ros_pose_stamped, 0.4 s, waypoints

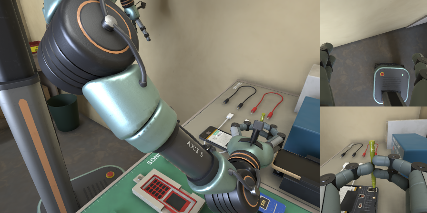R 371 -507 84, 92 40 -2, 40 -92 1, 0, tips 0 -9 129, 12 7 132, -12 7 132. L 440 241 161, 37 0 -93, 0 -100 0, 126, tips 0 75 145, 12 -74 147, -12 -74 147. Base. Camera -73 -733 398, 47 72 -51, 84 -54 0
right_pose: {position: {x: 0.3715, y: -0.5071, z: 0.0844}, orientation: {x: -0.699, y: -0.150, z: -0.686, w: 0.139}}
right_gripper: {position: 0.0000}
right_thumb: {thumb_x: 0.0000, thumb_y: -0.0091, thumb_z: 0.1294}
right_index: {index_x: 0.0115, index_y: 0.0065, index_z: 0.1316}
right_middle: {middle_x: -0.0115, middle_y: 0.0067, middle_z: 0.1318}
left_pose: {position: {x: 0.4400, y: 0.2411, z: 0.1607}, orientation: {x: -0.982, y: 0.000, z: -0.189, w: 0.002}}
left_gripper: {position: 0.1261}
left_thumb: {thumb_x: 0.0000, thumb_y: 0.0751, thumb_z: 0.1454}
left_index: {index_x: 0.0115, index_y: -0.0741, index_z: 0.1465}
left_middle: {middle_x: -0.0115, middle_y: -0.0741, middle_z: 0.1465}
base: {forward: 0.0000, left: 0.0000, turn_left: 0.000}

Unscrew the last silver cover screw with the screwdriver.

right_pose: {position: {x: 0.3717, y: -0.5098, z: 0.0881}, orientation: {x: -0.711, y: 0.021, z: -0.702, w: -0.031}}
right_thumb: {thumb_x: 0.0000, thumb_y: 0.0079, thumb_z: 0.1183}
right_index: {index_x: 0.0115, index_y: -0.0104, index_z: 0.1176}
right_middle: {middle_x: -0.0115, middle_y: -0.0114, middle_z: 0.1158}
left_pose: {position: {x: 0.4395, y: 0.2414, z: 0.1608}, orientation: {x: -0.982, y: 0.000, z: -0.189, w: 0.002}}
